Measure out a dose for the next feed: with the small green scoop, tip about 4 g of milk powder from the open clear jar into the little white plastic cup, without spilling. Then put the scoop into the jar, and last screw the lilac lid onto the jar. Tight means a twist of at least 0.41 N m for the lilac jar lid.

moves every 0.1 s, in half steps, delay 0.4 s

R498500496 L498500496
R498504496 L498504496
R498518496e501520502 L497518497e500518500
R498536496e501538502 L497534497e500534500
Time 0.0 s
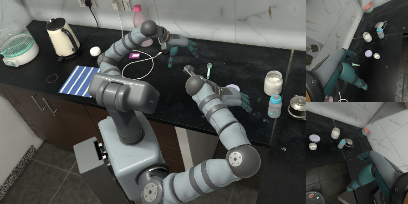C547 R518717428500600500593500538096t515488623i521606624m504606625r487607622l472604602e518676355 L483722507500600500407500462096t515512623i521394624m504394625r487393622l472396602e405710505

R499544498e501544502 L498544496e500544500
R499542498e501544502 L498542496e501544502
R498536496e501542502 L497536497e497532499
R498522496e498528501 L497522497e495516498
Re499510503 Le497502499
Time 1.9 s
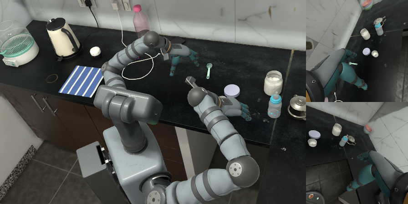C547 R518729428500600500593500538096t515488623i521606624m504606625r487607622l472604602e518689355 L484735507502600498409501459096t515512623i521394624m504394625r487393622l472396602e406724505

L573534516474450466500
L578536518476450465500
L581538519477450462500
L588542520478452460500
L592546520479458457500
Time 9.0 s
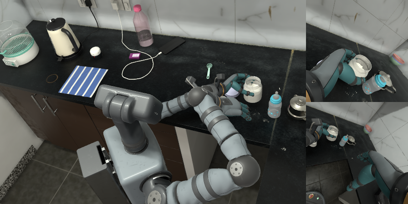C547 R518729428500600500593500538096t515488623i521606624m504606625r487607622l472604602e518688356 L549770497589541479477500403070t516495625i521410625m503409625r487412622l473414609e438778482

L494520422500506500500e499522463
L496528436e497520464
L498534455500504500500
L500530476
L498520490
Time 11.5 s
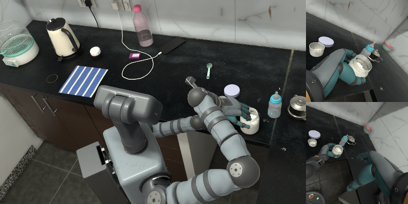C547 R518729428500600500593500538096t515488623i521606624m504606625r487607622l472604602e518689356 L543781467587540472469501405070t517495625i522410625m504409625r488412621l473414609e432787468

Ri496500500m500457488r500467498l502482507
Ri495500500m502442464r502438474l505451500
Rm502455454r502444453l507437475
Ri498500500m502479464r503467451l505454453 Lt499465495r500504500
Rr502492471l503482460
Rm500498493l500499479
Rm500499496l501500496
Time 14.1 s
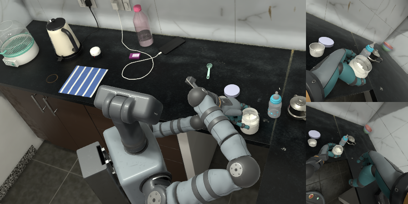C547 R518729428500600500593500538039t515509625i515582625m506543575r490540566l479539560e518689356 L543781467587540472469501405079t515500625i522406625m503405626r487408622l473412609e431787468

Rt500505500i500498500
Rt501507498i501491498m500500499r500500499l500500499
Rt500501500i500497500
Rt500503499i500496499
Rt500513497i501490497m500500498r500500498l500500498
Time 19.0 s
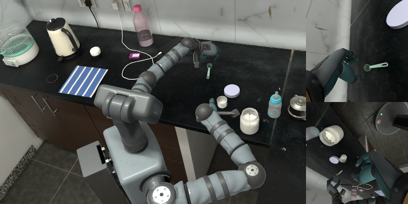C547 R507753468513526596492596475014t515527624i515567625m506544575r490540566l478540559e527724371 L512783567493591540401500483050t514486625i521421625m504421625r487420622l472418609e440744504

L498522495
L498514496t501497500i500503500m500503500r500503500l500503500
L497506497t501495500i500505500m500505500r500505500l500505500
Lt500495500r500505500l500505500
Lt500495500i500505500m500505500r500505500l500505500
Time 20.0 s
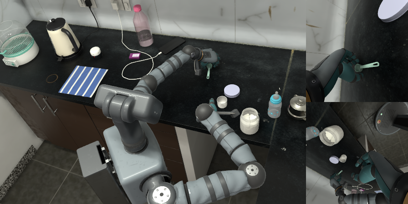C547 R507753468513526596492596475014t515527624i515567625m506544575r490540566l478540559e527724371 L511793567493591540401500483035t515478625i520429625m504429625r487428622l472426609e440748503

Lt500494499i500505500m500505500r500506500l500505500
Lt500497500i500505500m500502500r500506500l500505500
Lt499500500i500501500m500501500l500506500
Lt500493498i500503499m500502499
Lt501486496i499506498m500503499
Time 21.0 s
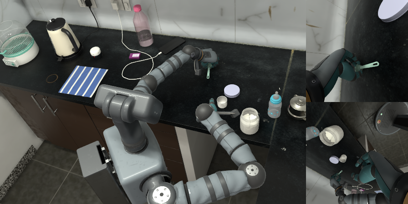C547 R507753468513526596492596475014t515527624i515567625m506544575r490540566l478540559e527724371 L511793567493591540401500483020t515471624i521436626m504434626r487440622l472439609e440748503

L498494496i499507498
R502500499 L498472495t501488497
R504500500 L500446491
R505502502 L509428472495504498500
R509502505 L520424447488510499500
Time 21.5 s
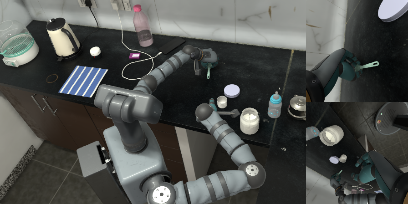C547 R507753468513526596492596475014t515527624i515567625m506544575r490540566l478540559e527724371 L511792567493591540401500483020t515471624i521437625m503435625r487442622l472440609e440748503

R511502504 L532442424484516498500t500487496
R511502504 L540468408479522496500t501485496i500508498e514494498
R511502506 L540478399477524497500t501484495m501506498e516496497
R509502505 L539480400480524500500t501483495i500509497
R509502505 L538480398480526500500t501486496i500508498m501506498
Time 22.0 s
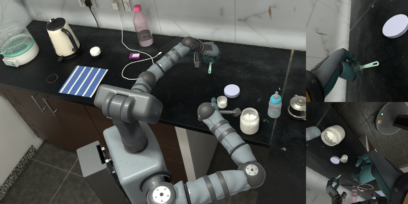C547 R509754469513526596492596475014t515527624i515567625m506544575r490540566l478540559e527725371 L516776557497594534400500490020t515471624i521437625m503435625r487442622l472440609e440744505

R509502505 L538478398480528500500t500488497i499507498
R509502505 L533476398482528504500i499507498
R511502504 L531478397485530505500t500489497m500505498
R511502504 L531476397485532505500i500507498
R509502505 L529476397485532506500
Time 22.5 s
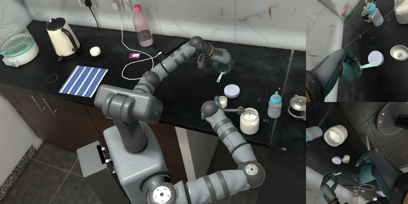C547 R512755471513526596492596475014t515527624i515567625m506544575r490540566l478540559e527725372 L528770529504599515401501515020t515470624i521437626m504434626r487442622l472440609e445744503

R507502506 L525480408490530507500
R506502504 L520482421492526506500
R504500500 L513484440494520505500
R502500499 L507490457495514504500
L503494477
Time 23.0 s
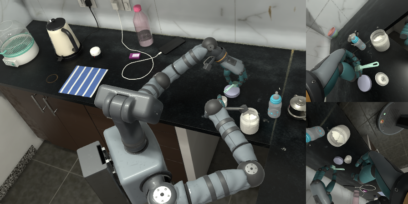C547 R515756474513526596492596475014t515527624i515567625m506544575r490540566l478540559e526726373 L536765501500600501410500543020t515471624i521437625m504434626r487442622l472440609e458742498

L500498491
hold
hold
hold
R507502501
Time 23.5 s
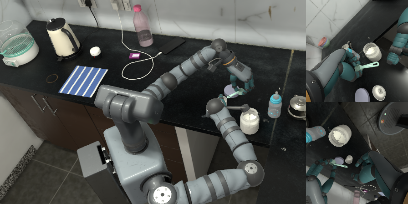C547 R516756474513526596492596475014t515527624i515567625m506544575r490540566l478540559e526726374 L539762491497600497415499553020t515471624i521437625m504434626r487442622l472440609e463741495

R514504507
R519506513498498501500
R524508515
R524508515499498498500
R520506511 Lt502489497m500506498
R516504506499498498500
R511502504t500503500i500498500
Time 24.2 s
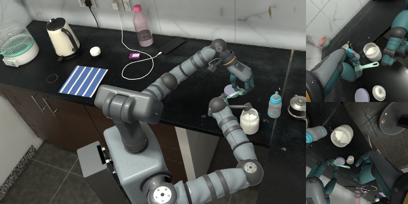C547 R521758478512527596492596474014t515527624i515567625m506544575r490540566l478540559e525727376 L539762491497600497415499553020t515471624i521437625m504434626r487442622l472440609e463741495

Rt500506500i500496500
R499500498
Rt500505500i500496500
Rt500504500i500496500
Rt500504500i500496500
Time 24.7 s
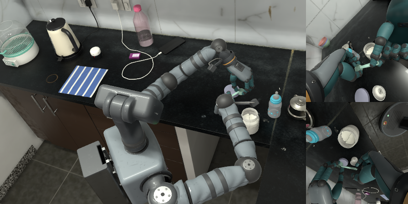C547 R525759480511528595493596473012t515528624i516566625m506544575r490540566l478540559e525728378 L539762491497600497415499553020t516471624i521437625m503435626r487442622l472440609e463741495

Rt499504500i500495500
Rt499504500i500495500
Rt500504500i501495500
Rt500505500i500495500
Rt500505500i500495500 Lt499489497m501505498
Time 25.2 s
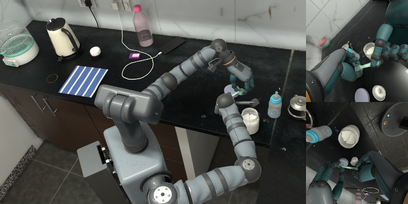C547 R525759480511528595493596473002t515535624i516560625m506544575r490540566l478540559e525728378 L539762491497600497415499553020t516471624i521437625m503435626r487442622l472440609e463741495

Rt500503500i500496500
Rt501510496i502489496m500499498r500500499l501500499
Rt503521491i504480490m500500497r500500497l501500498
Rt504528486i506474485
Rm500500497r500500497l500500497
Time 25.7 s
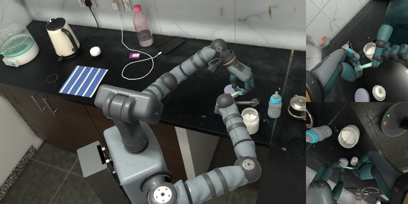C547 R525759480511528595493596473000t515540625i516555626m506544575r490540566l478540559e525728378 L539762491497600497415499553020t515471624i521437625m504435626r487442622l472440609e463741495

Rt503527487i505473486m500500497r500500497
Rm500500497l500500498
Rm500500497r500500497l501501498
Lt500492498i499505498m500504498
Ri505473486m500500497r500500497l500501498 Lt500497500i500502500m500501500
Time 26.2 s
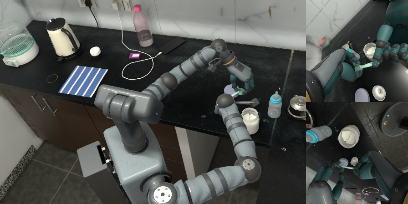C547 R525759480511528595493596473000t515543624i516553625m506544570r491540562l479540556e525728378 L539762491497600497415499553020t515471624i521437625m504435625r487442622l472440609e463741495

Lt500501500i500499500m500499500l500499500
Rm500500497r499501498l500500498 Lt500501500i500499500m500498500r500498500l500498500
Lt500502500i500498500m500498500r500497500l500497500
Rm500500497l500501498 Lt500502500i500498500m500497500r500496500l500497500
Rm500501498r500501499 Lt500505500i500493500m500495500r500493500l500493500
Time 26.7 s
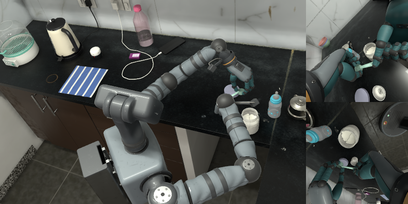C547 R525759480511528595493596473000t515543624i516553625m506544566r491540558l479541553e525728378 L539762491497600497415499553022t516472625i521436626m504434626r487442622l472440609e463741495

Lt500510500i500489500m500490500r500485500l500488501
Lt499511500i500488500m500490500l500487500
Rt505526487r500502499 Lr500489500l501487500
Lr500493500
hold
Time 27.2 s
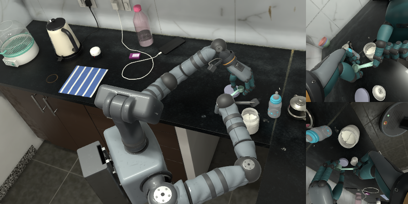C547 R525759480511528595493596473000t514543624i516553625m506545563r490541557l478542551e525728378 L539762491497600497415499553034t516477625i521429626m504428626r487433622l472431610e463741495

Lt500501500
hold
L498494496
L497472499
L494450507500498500500
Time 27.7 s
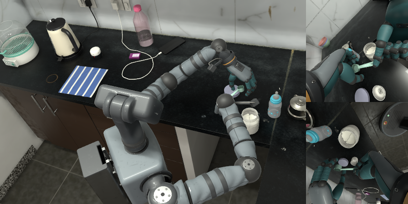C547 R525759480511528595493596473000t514543624i516553625m506545563r490543556l478542551e525728378 L539762491497600497415499553050t515486625i521421626m504421626r487420622l473419610e463741495

L480448535502492499500
R498496496501502502500t506526488 L464462566504484500500
R502492495500510511500 L453486586504478500500
R509486490501520522500 L449504593502474499500
R514480483502532534500 L450514594502472499500
R519476478503542542500 L451514592504472498500
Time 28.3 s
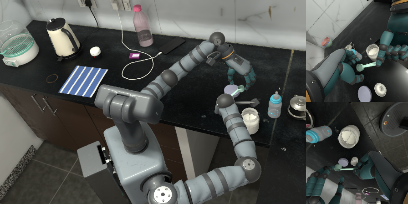C547 R525759480511528595493596473000t514543624i516553625m506545563r490543556l478542551e525728378 L536753497497600498413499549050t515486625i521421626m504420626r487420622l473419610e462735498

R519474478502544545500 L456510583504474498500e467492515
R517472479501542548500 L463508569501478497500e472490510
R516470482502540549500 L471506552501484497500
R514470483500538550500 L480504535502488499500
R512470482500538550500 L489500516502494499500
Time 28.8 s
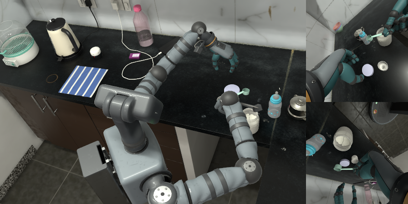C547 R529755477529532590459589481000t514543624i516553625m506545563r490543556l478542551e525727376 L523755524498600500403499525050t515486625i521421626m504420626r487420622l473419610e450735504

R510468483499536551500
R510466483499534553500
R508466483499532553500
R509478485497528547500t507526487
R506492489497524538500
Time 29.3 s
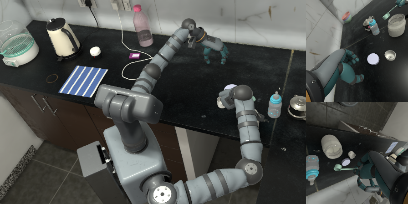C547 R534747472541550576419559505000t514543624i516553625m506545563r490543556l478542551e526726375 L518756536500600500401500514050t515486625i521421626m504420626r487420622l473419610e446734505

R502514490499516527500
R501530493499508513500
R498520496
R498506496500500500500
hold
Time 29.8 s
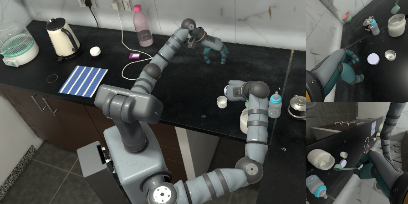C547 R537742468534568565406519529000t515543624i516553625m506545563r490543556l478542551e526726374 L518756536500600500401500514050t515486625i521421626m504420626r487420622l473419610e446734505

hold
R500510496502502505500t507528486i506471484
R505524496503502512500t507530484i507469482
R509536496504504518500t507531484 L498500496
R511542495503504521500
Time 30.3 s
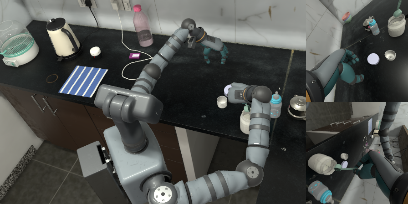C547 R537747468532570564406515531000t515543624i516553625m506545563r490543556l478542551e526728374 L518756536500600500401500514050t515486625i521421626m504420626r487420622l473419610e446734505

R511546495503504521500
R507548497504504518500
R505546496503502512500
R502540495503500507500
R500534496502500505500
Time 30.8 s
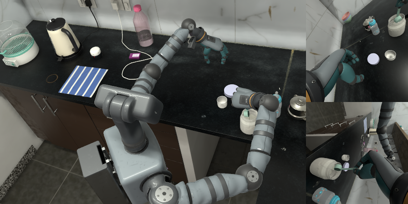C547 R539757468523573565406499534000t515543624i516553625m506545563r490543556l478542551e525735374 L518757536500600500401500514050t515486625i521421626m504420626r487420622l473419610e446734505

R498530496
R498518496497500493500
R497506497495500483500
R495500498493500475500
R495502498492500473500
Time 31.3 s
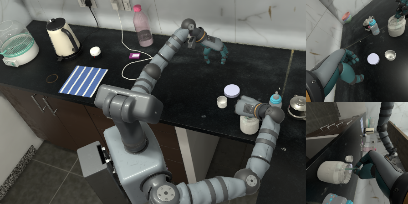C547 R540768468517573566407491535000t514543624i516553625m506545563r490543556l478542551e524742374 L518756536500600500401500514050t515486625i521421626m504420626r487420622l473419610e446734505

R497502497490502474500
R496502495490500472500
R495500498491500471500
R495500498492500473500
R495500498490500474500
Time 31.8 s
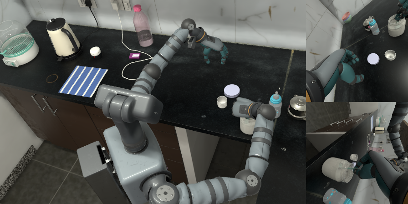C547 R540769468536572560408517535000t515543624i516553625m506545563r490543556l478542551e525739373 L518757536500600500401500514050t515486625i521421626m504420626r487420622l473419610e446734505

R493498499490500474500
R489498500492500473500
R487498499491500471500
R485498500491500471500
R481498502492500473500
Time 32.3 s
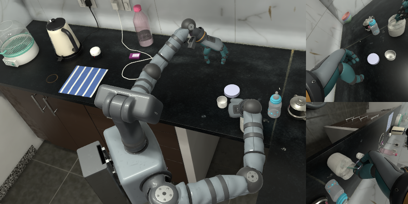C547 R540769468552566554415541532000t516543624i516553625m506545563r490543556l478542551e526734373 L518757536500600500401500514050t515486625i521421626m504420626r487420622l473419610e446734505

R481498502490500474500
R479500503490500474500
R479498503492500473500
R479496503492500473500
R481494502490500472500
